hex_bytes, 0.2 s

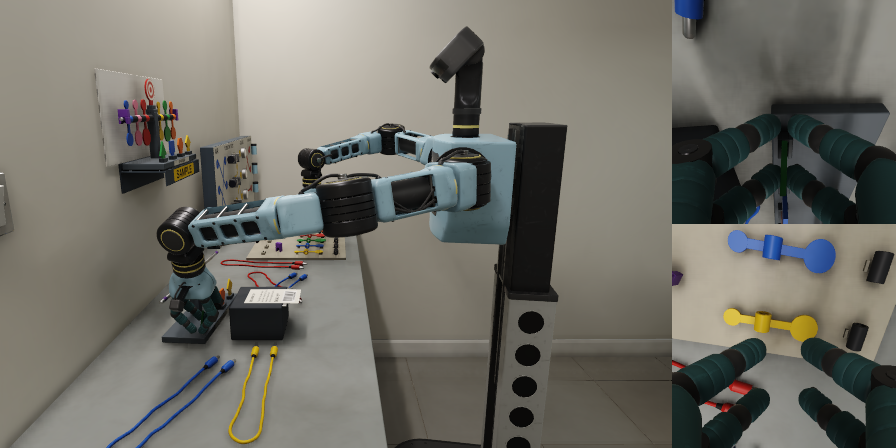R -77 371 1446, 0 100 0, 98 0 17, 21, tips 19 -18 131, 19 18 131, -19 18 131, -19 -18 131. L -279 419 873, -1 95 31, -100 -4 8, 3, tips 19 10 131, 19 -10 131, -19 -7 130, -19 7 130. Base. Camera 470, 0 24 97, 100 0 0

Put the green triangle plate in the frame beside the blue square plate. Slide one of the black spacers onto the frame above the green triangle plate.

800800800800800800D0B8008008008008008008008008008008008007ED80381082A8857F2F87800800800800800800800800800800800800800800800
